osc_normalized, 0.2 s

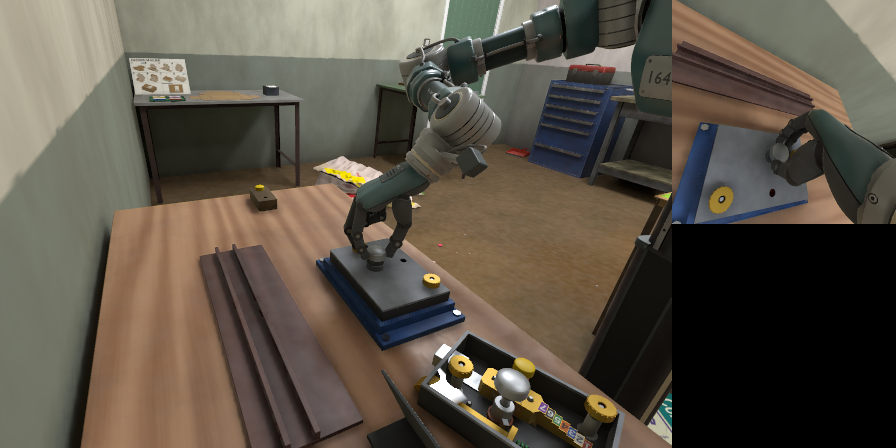R 510 -17 76, 0 0 -100, 99 -17 0, 22, tips 15 27 124, 24 64 125, 6 64 125, -10 43 56, -22 42 51. Base. Camera 667 450 361, -17 -88 -45, -98 17 4

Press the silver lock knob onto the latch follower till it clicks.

[0.000, 0.000, 0.000, 0.000, 0.000, 0.000, 0.60, -0.018, -0.198, 0.075, 0.015, 0.090, 0.031, 0.006, 0.074, 0.034, 0.000, 0.000, 0.000, 0.000, 0.000, 0.000, 0.000, 0.000, 0.000]
